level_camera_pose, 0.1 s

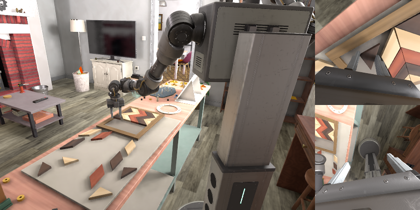R 352 70 1050, 0 100 0, 100 0 9, 110. L -264 559 1153, 0 100 -1, 93 0 37, 43. Base. Camera 621, 1 38 93, 100 -4 0
R588518512500600500600500509110 L434640538500600499593500537043 B500500500

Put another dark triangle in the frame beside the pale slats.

L435640548500600500594500533038
